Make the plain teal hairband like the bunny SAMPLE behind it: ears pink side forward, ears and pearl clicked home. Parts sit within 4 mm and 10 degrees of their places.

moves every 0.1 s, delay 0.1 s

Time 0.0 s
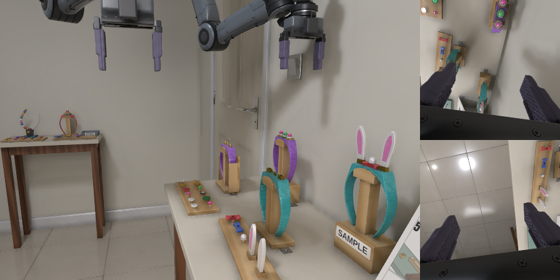C511 R460493397500600500597500526094e397444463 L562489456500600500597500525094e502457519

hold
B502498501
B506494505
B511488510
B517482515
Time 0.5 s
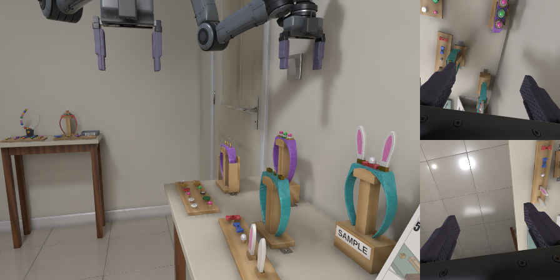C511 R460493396500600500596500527094e397444461 L562489456500600500596500526094e502457519

B523476520
B528470524
B533465528
B537462532
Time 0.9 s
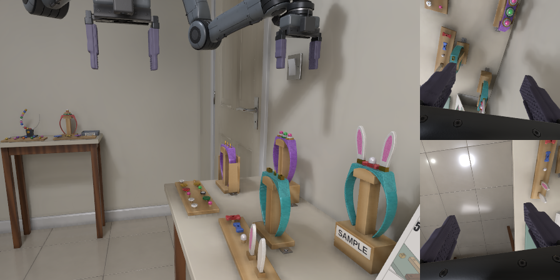C511 R460493383500600500594500534094e392444443 L557489451500600500594500534094e492457508

B540459535
B543456537
B546453539
B548451541
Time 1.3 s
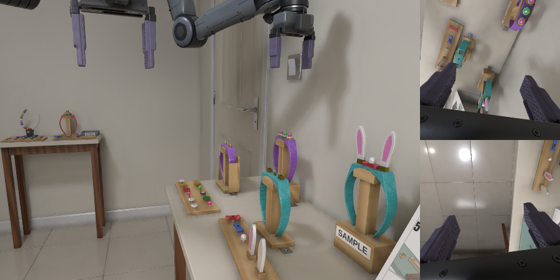C511 R462493368500600500590500543094e389444424 L552489445500600500590500543094e483457498

B548451542
B548451542
B548451541
B547452540
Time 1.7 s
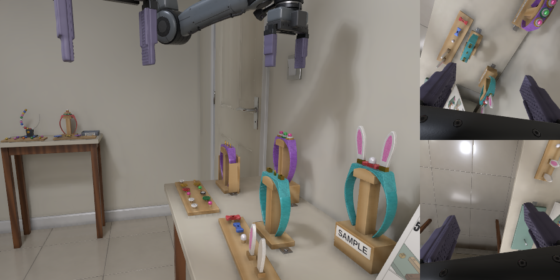C511 R467493348500600500584500554094e387444394 L546489436500600500584500554094e471457479

B545454538
B542457536
B538461533
B534464530
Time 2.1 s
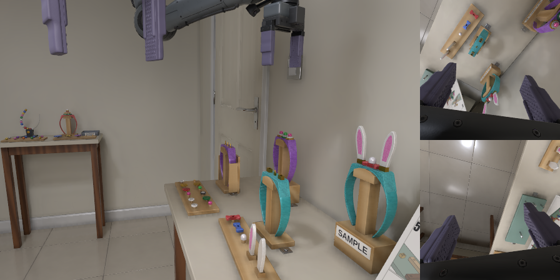C511 R474493328500600500576500565094e390444360 L541489425500600500577500564094e460457457

B530468527
B526473523
B520479518
B515485512
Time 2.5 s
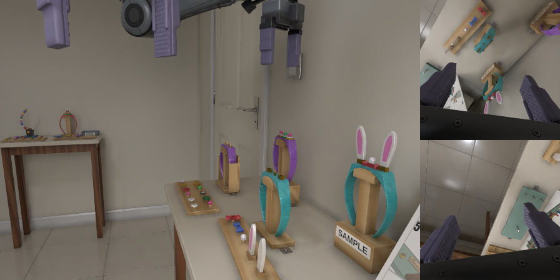C511 R479493318500600500571500570094e393444344 L540489420500600500572500570094e456457445

B509491507
hold
hold
hold
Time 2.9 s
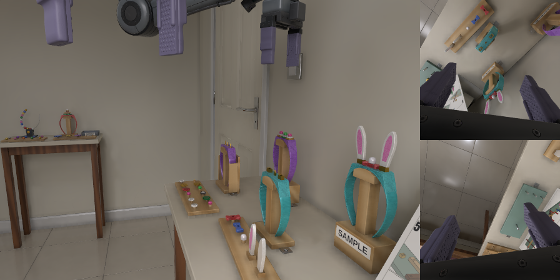C511 R480493316500600500571500571094e393444341 L539489419500600500571500571094e456457443

hold
hold
hold
R500502500 L500502500
R500506500e500506500 L500506500e500506500
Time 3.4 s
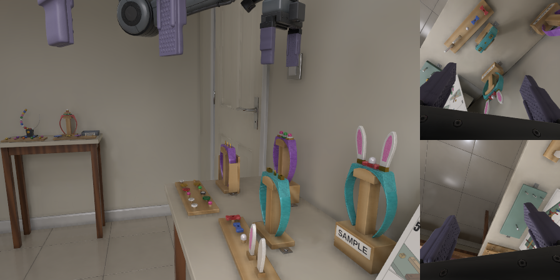C511 R480493316500600500571500571094e393444341 L539489419500600500571500571094e456457443

R500512500e500513500 L500512500e500513500
R500518500e500519500 L500518500e500519500
R500523500e500521500 L500523500e499521500
R500526500e500521500 L500526500e498521500
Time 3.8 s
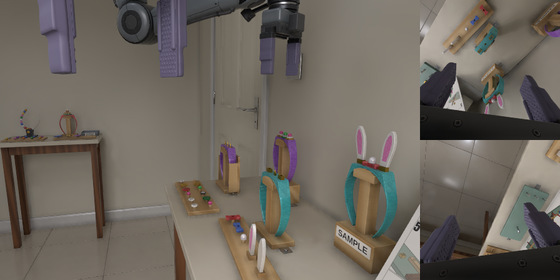C511 R480501316500600500571500571094e393451341 L539497419500600500571500571094e455464443

R500523500e500520500 L500523500e499520500
R500520500e500520500 L500520500e500520500
R500519500e500520500 L500520500e500520500
R500520500e500520500 L500520500e500520500
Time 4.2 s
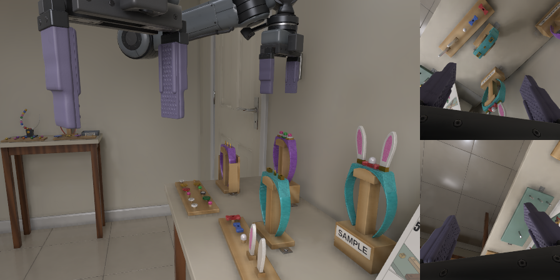C511 R480511316500600500571500571094e393460341 L539507419500600500571500571094e455473443

R500520500e500520500 L500520500e500520500
R500520500e500520500 L500519500e500520500
R500519500e500520500 L500519500e500520500
R500519500e500520500 L500519500e500520500
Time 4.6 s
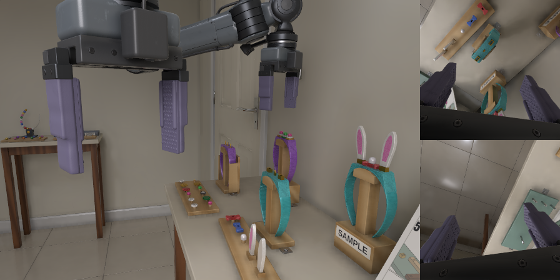C511 R480520316500600500571500571094e393469341 L539516419500600500571500571094e455482443

R500519500e500520500 L500519500e500520500
R500519500e500520500 L500519500e500520500
R500518500e500520500 L500518500e500520500
R500514500e500520500 L500514500e502520501
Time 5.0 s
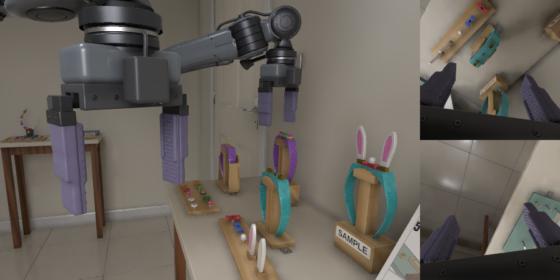C511 R480528316500600500570500571094e393476341 L539523419500600500571500571094e455489443

R500508500e500514500 L500508500e502513501
hold
hold
hold
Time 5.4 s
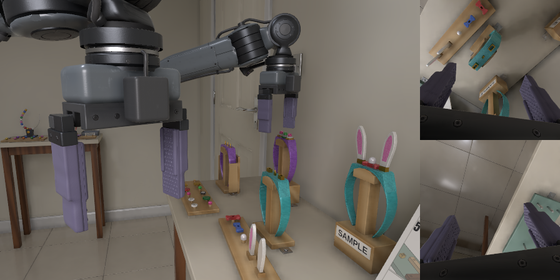C511 R480530316500600500571500571094e393482341 L539526419500600500571500571094e456494443

hold
hold
L492509503500500500460
L482519507500500500460
L471529511500500500460
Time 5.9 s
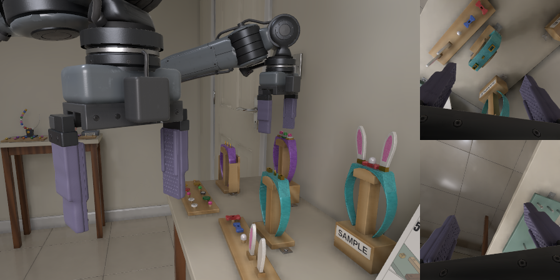C511 R481530316500600500571500571094e393482341 L537529420500600500571500571094e451496444

L467534512500499500500
L469534511500496500460
L475529509500490500460
L481523508500479500473
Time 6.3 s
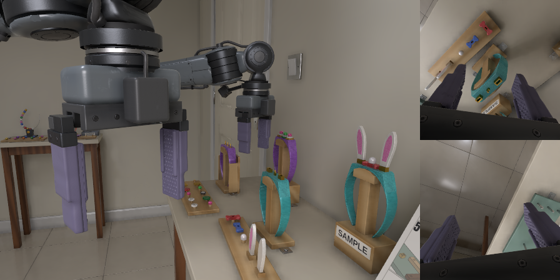C511 R480531316500600500571500571094e393482341 L524543425500600500567500574054e436498446

L485519506500469500500
L486518505500465500500
L486519504500464500500
L488520504500465500500
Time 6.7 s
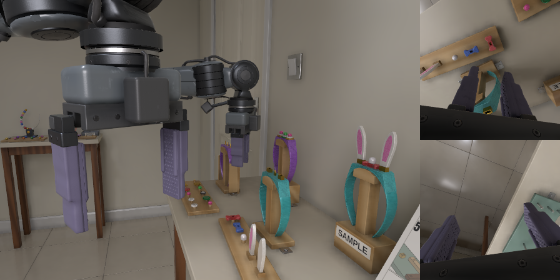C511 R480530316500600500571500571094e393482341 L517552428500600500527500596034e429498447

L490521504500467500500
L492519503500478500500
L495515502500490500500
L498509501
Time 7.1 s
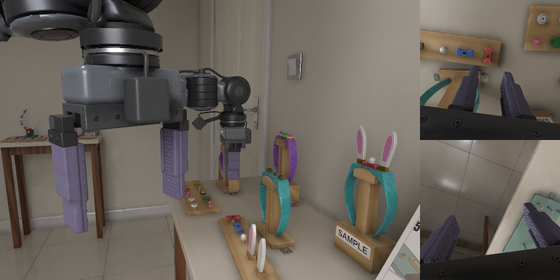C511 R480531316500600500571500571094e393482341 L513560429500600500486500599034e426498443

L500503500501499500500
hold
hold
L502508499
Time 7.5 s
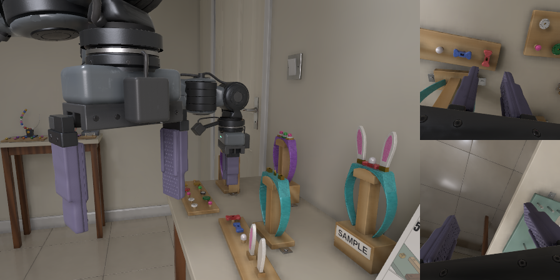C511 R480531316500600500571500571094e393482341 L512562429500600501484500599034e427498444

L505518498
L507527498
L505532498
L502533499
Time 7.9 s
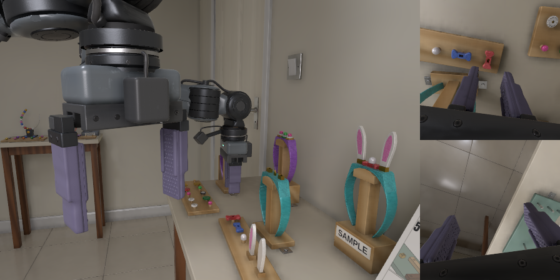C511 R480531316500600500571500571094e393482341 L515571429500600500484500599034e429497436

L500530499
L500525500
L500520500
L500514500
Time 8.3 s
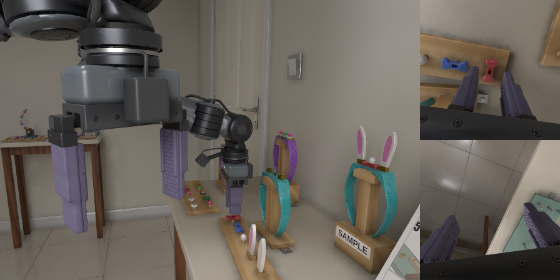C511 R480531316500600500571500571094e393482341 L515583428500600500484500599034e432497430

L500509500
L500505500
hold
hold
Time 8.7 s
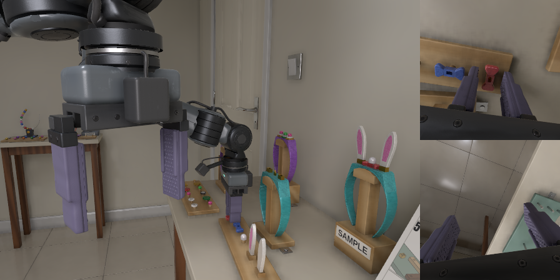C511 R480531316500600500571500571094e393482341 L515587428500600500484500599034e433497429

hold
hold
L500500501
hold
L500500501
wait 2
L500500500500501500478
hold
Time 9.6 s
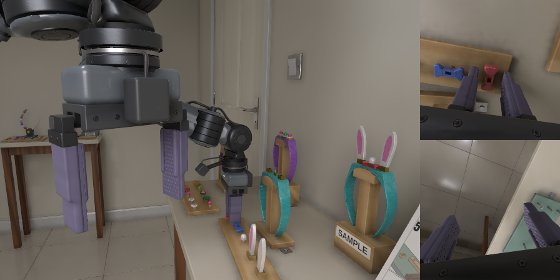C511 R480531316500600500571500571094e393482341 L515587428500600500485500599034e433497430

hold
hold
hold
hold
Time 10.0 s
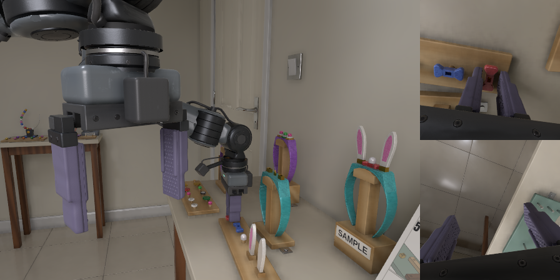C511 R480531316500600500571500571094e393482341 L515587428500600500485500599017e433497430

L500498501
L500488501
L501477500500501500500
L502467500500507500500
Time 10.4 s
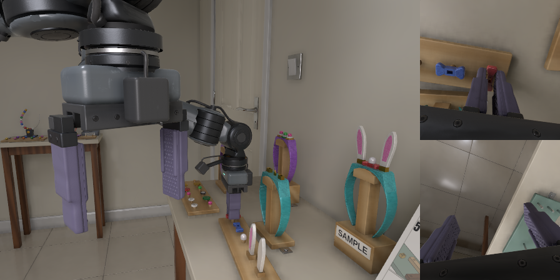C511 R480531316500600500571500571094e393482341 L515583429500600500485500599014e431497431

L502461499500515500500
L502463498500525500500
L503467498500532501500
L505469497500535501500
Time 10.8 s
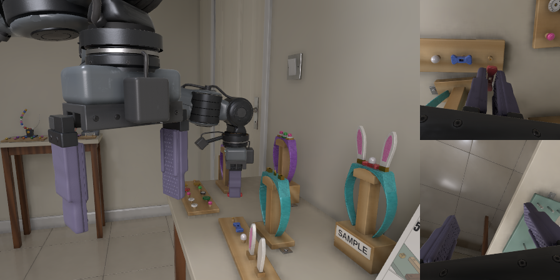C511 R480531316500600500571500571094e393482341 L516567428501600501514499599014e429498441

L507469496499535500500
L509471495499535500500
L512473494500535501500
L516475491500535500500
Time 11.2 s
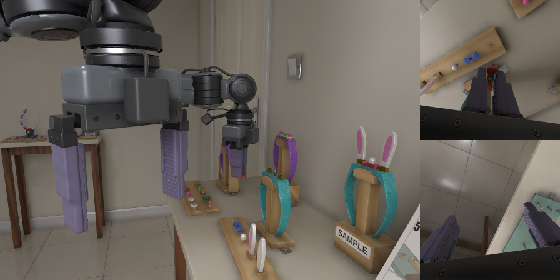C511 R480531316500600500571500571094e393482341 L518555426500600500558500582014e430498444

L520478489500534500500
L524484486500532500500
L528490484500529500500
L528496484500518500500
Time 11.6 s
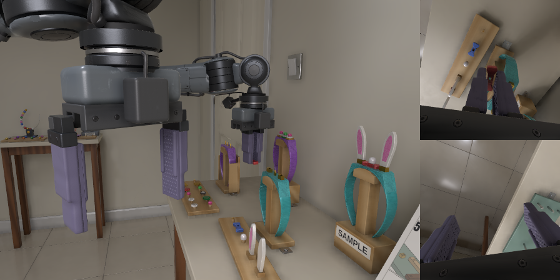C511 R480531316500600500571500571094e393482341 L527546422500600500591500542014e438498442

L525501486500507500500
L518505490500502500500
L510507494
L504505498
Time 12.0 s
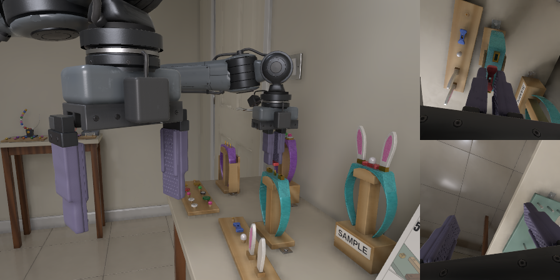C511 R480530316500600500571500571094e393482341 L538546415500600500597500525014e451496438

L501502499
hold
hold
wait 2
L499504501
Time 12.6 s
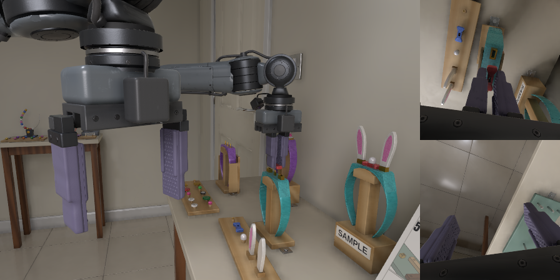C511 R480531316500600500571500571094e393482341 L538547415500600500597500526014e451496438

L499507502
L499508501
L500506500
L500505500
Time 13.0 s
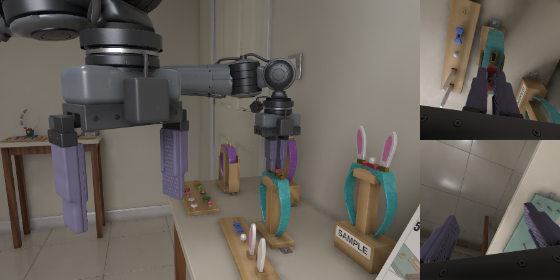C511 R480531316500600500571500571094e393482341 L538550415500600500597500526014e450496438

L500502500
L500502499
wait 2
L499503500
R500500500 L500504500
L500505500
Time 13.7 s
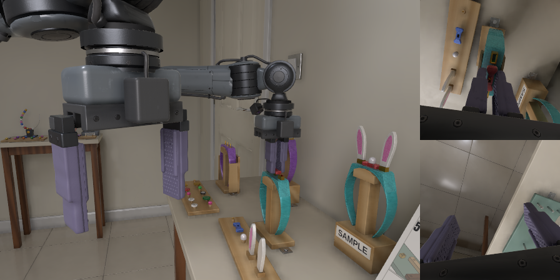C511 R480531316500600500571500571094e393482341 L538551415500600500597500526014e450496438

L500506500
L499507500500500500497
hold
hold
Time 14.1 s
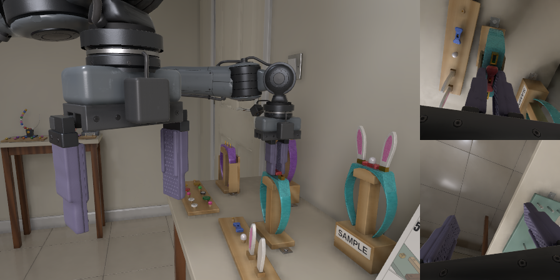C511 R480531316500600500571500571094e393482341 L538552415500600500597500526014e451496438

hold
L501499500500500500504
hold
hold
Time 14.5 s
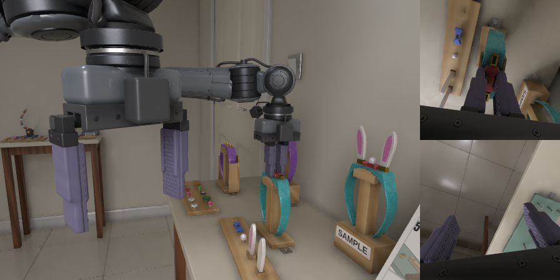C511 R480531316500600500571500571094e393482341 L538552415500600500597500526017e451496438

L500500500500500500504
hold
hold
L500500500500500500518
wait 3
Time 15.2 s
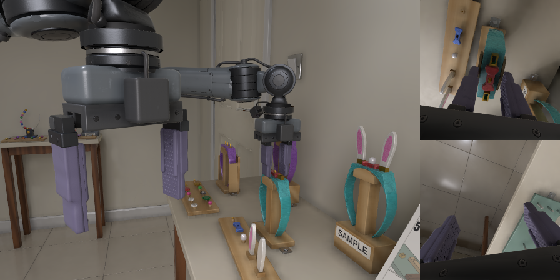C511 R480531316500600500571500571094e393482341 L538552415500600500597500526035e451496438

L499494499
L497482499
L487484493500501500500
L470499484500502500500
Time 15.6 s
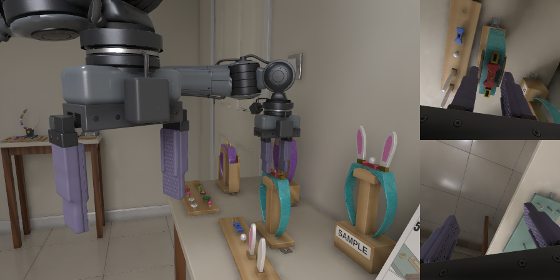C511 R480531316500600500571500571094e393482341 L537547414500600500597500525035e448496438

L458515478500504500500
L456524477500506500500
L467528482500506500500
L483532488499504500500
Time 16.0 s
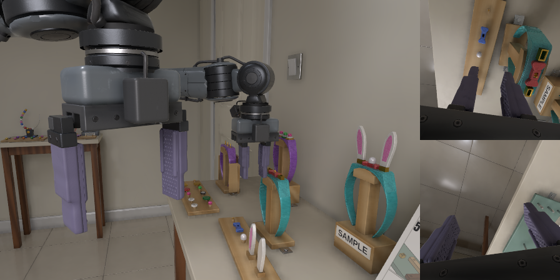C511 R480531316500600500571500571094e393481341 L520555405500600501598499519035e436498441

L497531495499503501500
L504523499
L506512501500500500500
L503504501
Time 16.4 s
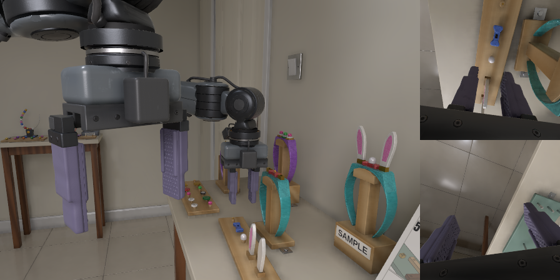C511 R480531316500600500571500571094e393482341 L518566403499600500599501515035e437498440

hold
hold
L500511499
L500521497
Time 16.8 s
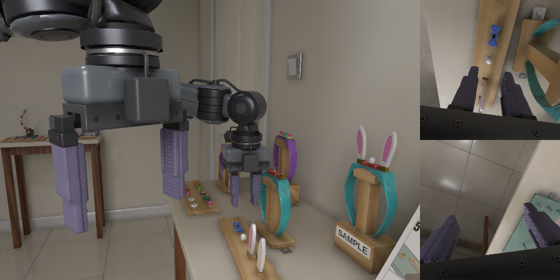C511 R480531316500600500571500571094e393482341 L519567404500600500599500515035e438498440

L499528497e505500495
L500531498e506499494
L500529498e507499495
L500523500
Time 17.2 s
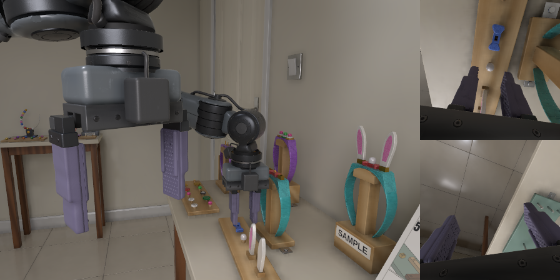C511 R480531316500600500571500571094e393482341 L519578403499600500599501515035e440497438

L500516500
L500511500
hold
hold
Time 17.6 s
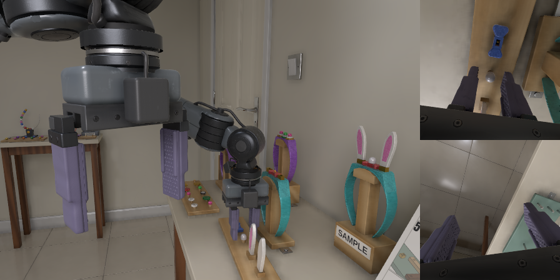C511 R480531316500600500571500571094e393482341 L519587402500600500599500515035e443497437

hold
hold
L500501500500500500465
hold
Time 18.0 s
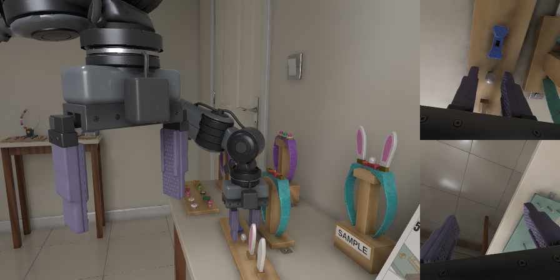C511 R480531316500600500571500571094e393482341 L519587402500600500599500515035e443497437

L500500500
hold
hold
hold
hold
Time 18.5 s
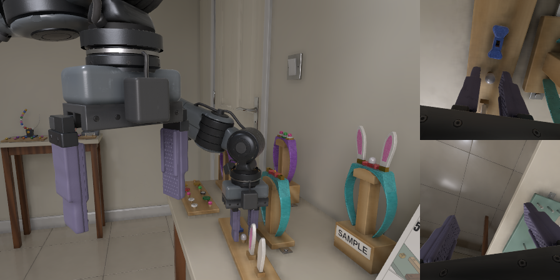C511 R480531316500600500571500571094e393482341 L519587402500600500599500515015e443497437

hold
L500498500
L500489500
L500479500
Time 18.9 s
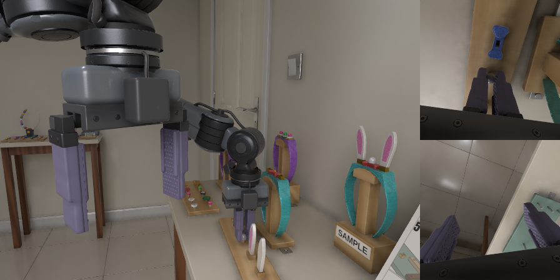C511 R480531316500600500571500571094e393482341 L519586403500600500599500515013e442497438

L500467500
L500457500
L500452500
L500451500
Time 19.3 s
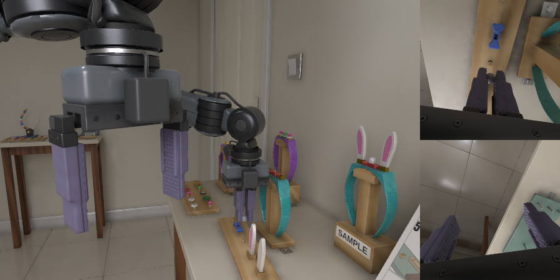C511 R480531316500600500571500571094e393482341 L519572403500600500599500515013e438498439

L501451500500498500500
L503452502500497500500
L512456508500496501500
L522464514501495501500
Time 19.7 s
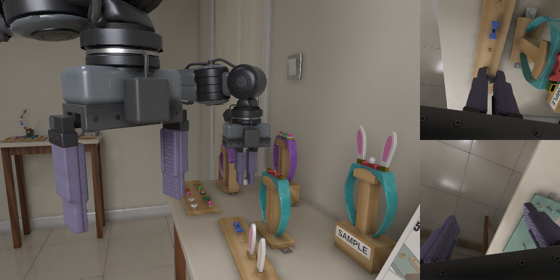C511 R480531316500600500571500571094e393482341 L519551403500600500598500517013e436498440

L530477518501495500500
L532491520500496500500
L527500518500497500500
L522503514
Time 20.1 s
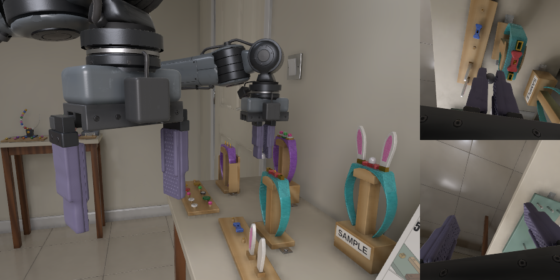C511 R480531316500600500571500571094e393482341 L532540411499600500597501525013e448496438

L515505510
L508506506
L503505503
hold
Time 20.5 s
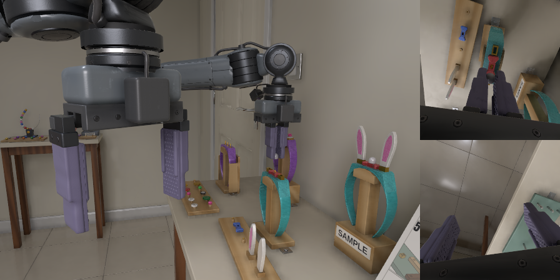C511 R480531316500600500571500571094e393482341 L538543415500600500597500526013e451496438

hold
hold
hold
L500506500
L500512500
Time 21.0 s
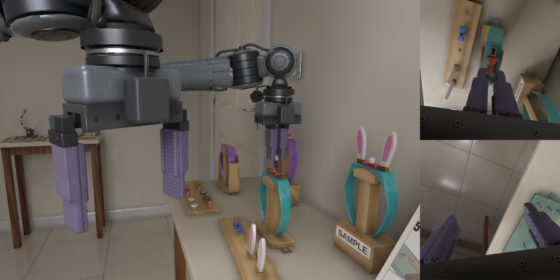C511 R480531316500600500571500571094e393482341 L538543415500600500597500526013e451496438

L500513500
L500511500
L500509500
L500507500
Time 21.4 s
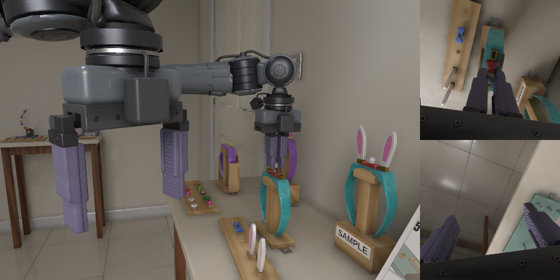C511 R480531316500600500571500571094e393482341 L538548415500600500597500526013e451496438

hold
hold
hold
L500503500
L500506500
